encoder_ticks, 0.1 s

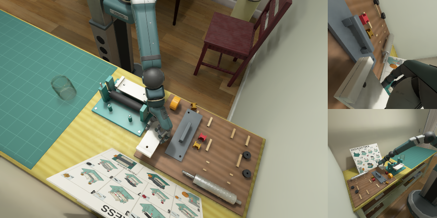R joints 49 54 71 7 -44, 542 -579 87, -13 -49 -86, 96 -27 0, 45, tips 16 4 125, 15 82 126, 6 44 63. Torso joints 694. Base. Camera 628 -803 790, -14 44 -89, 88 47 9
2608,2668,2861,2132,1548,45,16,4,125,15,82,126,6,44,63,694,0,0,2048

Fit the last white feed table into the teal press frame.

2626,2597,2899,2166,1547,29,16,19,124,16,69,124,6,45,63,695,0,0,2048
